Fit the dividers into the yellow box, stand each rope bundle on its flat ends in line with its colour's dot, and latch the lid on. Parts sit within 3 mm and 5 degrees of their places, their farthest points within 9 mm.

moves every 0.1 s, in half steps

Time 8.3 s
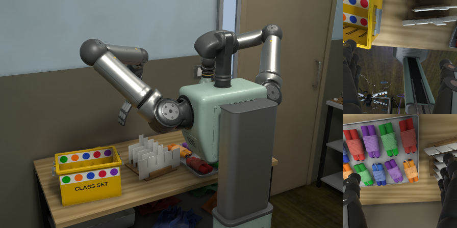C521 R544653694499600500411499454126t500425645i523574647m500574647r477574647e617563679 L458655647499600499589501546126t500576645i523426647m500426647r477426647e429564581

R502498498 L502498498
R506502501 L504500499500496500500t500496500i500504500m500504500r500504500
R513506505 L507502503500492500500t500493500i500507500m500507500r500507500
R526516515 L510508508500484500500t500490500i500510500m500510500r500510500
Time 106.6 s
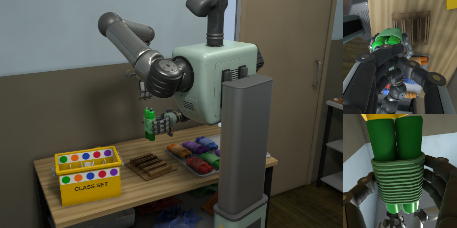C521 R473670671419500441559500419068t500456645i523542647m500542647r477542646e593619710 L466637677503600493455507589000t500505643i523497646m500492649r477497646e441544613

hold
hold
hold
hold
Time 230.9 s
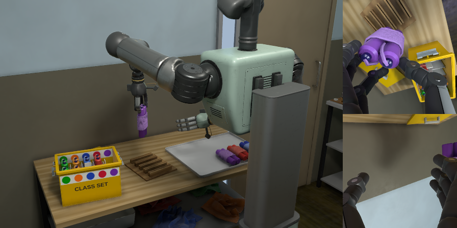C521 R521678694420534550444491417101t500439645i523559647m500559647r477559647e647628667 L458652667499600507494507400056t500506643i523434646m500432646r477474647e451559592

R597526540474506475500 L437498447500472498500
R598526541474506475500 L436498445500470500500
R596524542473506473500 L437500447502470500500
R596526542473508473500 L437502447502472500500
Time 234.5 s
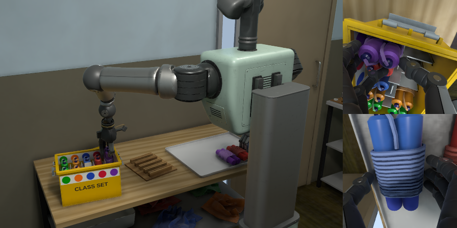C521 R616735738505600502412505452083t500448645i523549647m500549647r477548647e631619679 L425697639495599511548512413056t500506643i523434646m500432646r477474647e433585568

L502530498
L502518500500498500500
L502510498
Rt500501500
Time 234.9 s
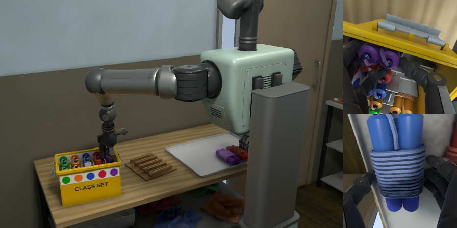C521 R616735739505600502412505452082t500449645i523549647m500549647r477548646e631619679 L425702639495599510548511413056t500506643i523434646m500432646r477474647e434589570

R501498496
hold
Rt500501500
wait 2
R501496494
hold
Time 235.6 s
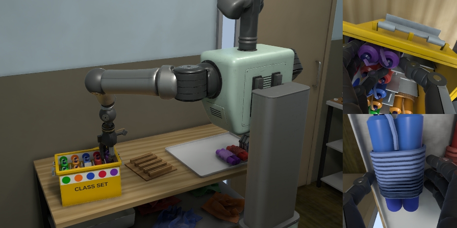C521 R616735738505600503412505452082t500449645i523549647m500549647r477548646e631619679 L425702639495599510548511413056t500506643i523434646m500432646r477474647e434589569

R501496494
hold
hold
hold
Rt500504500i500497500m500497500r500496500 L504502499498498500500
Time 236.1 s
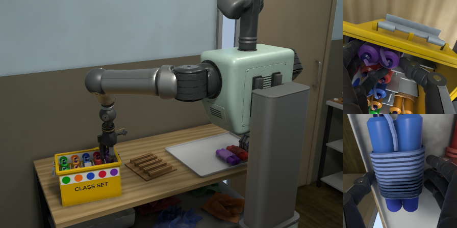C521 R616735738505600502412505452081t500449645i523549647m500549647r477548646e632619679 L425702639495599510548511413056t500506643i523434646m500432646r477474647e434589569

Rt500505500i500496500m500496500r500495500 L504506501496498501500e512502524
Ri500496500m500496500r500495500 L506508501496498501500e512502524
Rt500503500i500495500m500495500r500495500 L504510499
Rt500498500i500495500m500495500r500495500 L502510498
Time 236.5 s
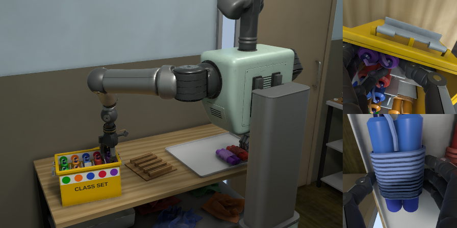C521 R616735738505600502412505452074t500453645i523545647m500545647r477544646e632619679 L426704640494600508550510414056t500506643i523434646m500432646r477474647e435590573

Ri500495500m500495500r500499500 L499508496
Ri500500499m500495500r500501500
Rt500505500i500498500m500498500r500497500
Rt500519498i500493499m500493499r500491499
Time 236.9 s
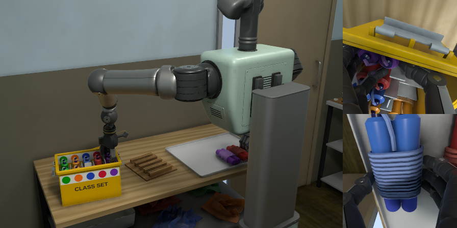C521 R616735738505600503412505452072t500451645i523542646m500541647r477543646e632619679 L426705640494600508550510414056t500506643i523434646m500432646r477474647e436590573

Rt500531495i500486498m500488498r500485498
Rt500533494i500484498m500485498r500484498 Lt500506501i500500501m500501501
Rt500533493i500482498m500482497r500481498 Li500502502m500502502
Lt500505500
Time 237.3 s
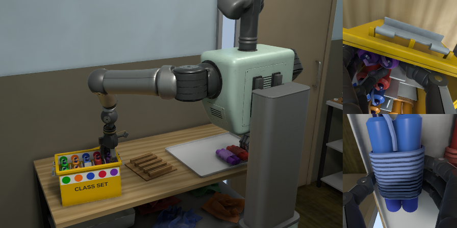C521 R616735738505600502412505452068t500455645i523541646m500541647r477541646e632619679 L426705640494600508550510414060t500509643i523433647m500431646r477474647e436590573

Ri500482498 Lt500505501i500502502
Lt500501500i500501501m500501501
Li500501500
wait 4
R501490496
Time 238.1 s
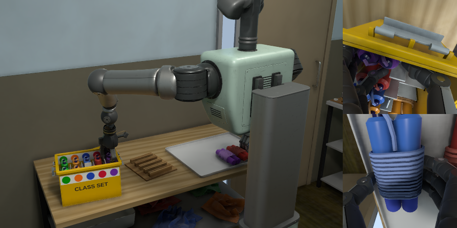C521 R616735738505600503412505452068t500455645i523541646m500541646r477540646e632619679 L426705640494600508550510414063t500512643i523432647m500431647r477474647e436590573

R499478496 L502494498
R495458495498502502500 L502486498
R486440493497504505500 L500478498
R468430485494510510500 L500468498t500499500i500500499m500499499
